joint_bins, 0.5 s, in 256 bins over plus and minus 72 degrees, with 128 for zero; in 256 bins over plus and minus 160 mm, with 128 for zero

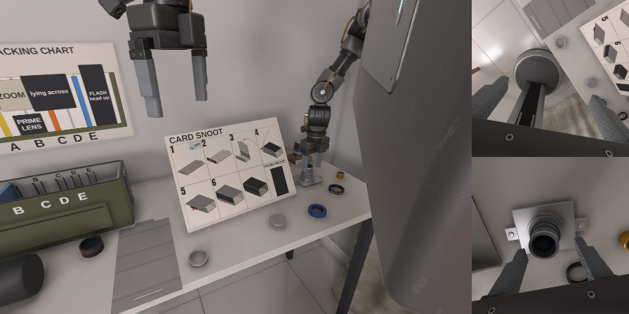R joints 59 88 -120 104 -30 -13 137, 205 -589 71, 0 0 -100, -62 -79 0, 65. L joints 134 -10 -116 110 -43 29 -147, 385 -49 425, 0 0 -100, 0 -100 0, 110. Torso joints 906. Base. Camera 160 239 492, 37 -82 -43, -91 -40 -3

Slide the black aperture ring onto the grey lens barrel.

109 130 116 136 160 118 114 181 128 128 128 128 128 128 128 255 128 128 128 128
